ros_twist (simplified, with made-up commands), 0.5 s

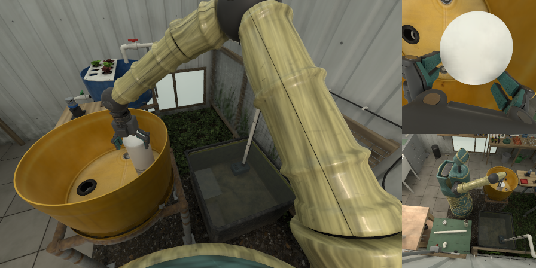R 679 208 984, 2 0 -100, -10 -100 0, 109. Base. Head -9 41. Camera 133 -13 1495, 74 -11 -66, -15 -99 0

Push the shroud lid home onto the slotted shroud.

twist: {linear: {x: -0.001, y: 0.000, z: 0.003}, angular: {x: 0.00, y: 0.01, z: 0.00}}
gripper: {position: 0.112}
cmd_vel: {linear: {x: 0.000, y: 0.000}, angular: {z: 0.000}}
head: {pan: 0.00, tilt: 0.00}
